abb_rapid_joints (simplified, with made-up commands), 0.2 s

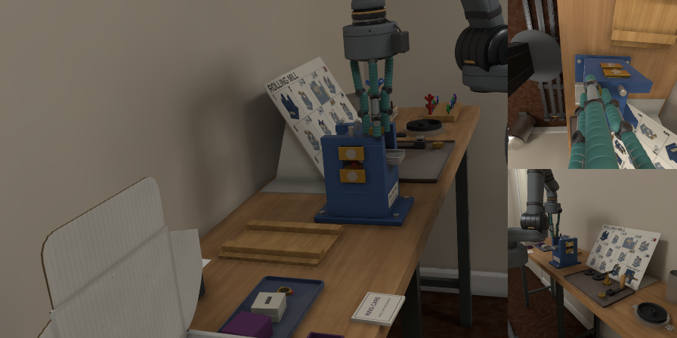R joints 25 -75 8 112 -19 70 -105, 391 158 200, 0 1 -100, 70 71 0, 26. Torso joints 745. Base. Camera 82 1393 511, 41 -87 -28, -91 -39 -12
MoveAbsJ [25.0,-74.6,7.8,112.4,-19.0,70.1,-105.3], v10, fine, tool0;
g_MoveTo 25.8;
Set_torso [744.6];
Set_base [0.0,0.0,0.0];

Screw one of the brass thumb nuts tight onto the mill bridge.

MoveAbsJ [27.0,-77.0,8.7,110.9,-19.3,70.6,-81.1], v50, fine, tool0;
g_MoveTo 11.5;
Set_torso [743.8];
